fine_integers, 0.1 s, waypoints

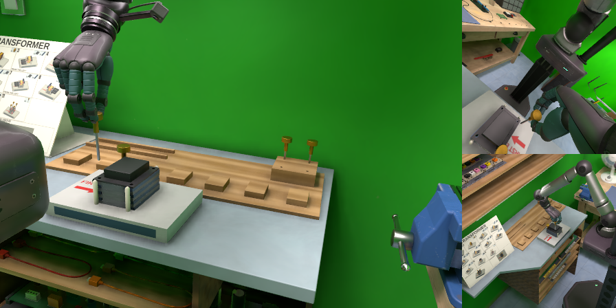R 417 73 191, -4 -3 -100, -99 -16 5, 17, tips 15 32 124, 23 65 125, 6 63 125, -10 42 56, -22 42 51. Base. Camera -103 -341 361, 89 29 -34, 33 -94 6
41694,7349,19083,23574,-19978,-187,1694,1513,3185,12360,2343,6452,12487,648,6305,12457,-1047,4245,5570,-2206,4181,5053,0,0,0

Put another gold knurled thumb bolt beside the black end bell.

41373,8669,18016,24647,-18583,-263,256,1699,5054,11782,2172,5329,12149,596,5557,12182,-976,4197,5594,-2130,4087,5126,-54,-59,0
